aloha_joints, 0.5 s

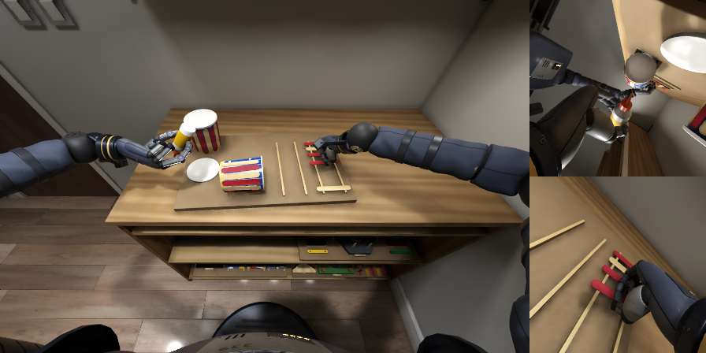R joints 84 47 -99 96 52 -51 56, 623 -201 23, 3 0 -100, 99 16 3, 0, tips 17 39 107, 19 52 108, 7 43 74, -10 40 66, -21 39 59. L joints 83 74 -99 97 -2 60 -37, 522 226 193, 64 -75 15, 67 64 38, 29, tips 15 -23 125, 24 -67 125, 6 -69 126, -10 -43 55, -22 -42 50. Torso joints 635. Base. Head 1 50. Camera 127 2 522, 64 1 -77, 2 -100 0
[1.451, 1.292, -1.724, 1.686, -0.039, 1.047, -0.643, 0.31, 0.015, -0.023, 0.125, 0.024, -0.067, 0.125, 0.006, -0.069, 0.126, -0.010, -0.043, 0.055, -0.022, -0.042, 0.050, 1.460, 0.817, -1.724, 1.676, 0.910, -0.886, 0.970, 0.00, 0.017, 0.039, 0.107, 0.019, 0.052, 0.108, 0.007, 0.043, 0.074, -0.010, 0.040, 0.066, -0.021, 0.039, 0.059, 0.635, 0.000, 0.000, 0.000, 0.022, 0.873]

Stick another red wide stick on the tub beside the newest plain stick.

[1.451, 1.294, -1.724, 1.687, -0.039, 1.047, -0.643, 0.15, 0.016, -0.033, 0.123, 0.023, -0.062, 0.124, 0.006, -0.064, 0.125, -0.010, -0.043, 0.055, -0.022, -0.042, 0.050, 1.504, 0.820, -1.701, 1.705, 0.965, -0.944, 0.948, 0.00, 0.018, 0.044, 0.104, 0.020, 0.047, 0.105, 0.007, 0.043, 0.071, -0.010, 0.040, 0.063, -0.020, 0.039, 0.056, 0.635, 0.000, 0.000, 0.000, 0.020, 0.872]
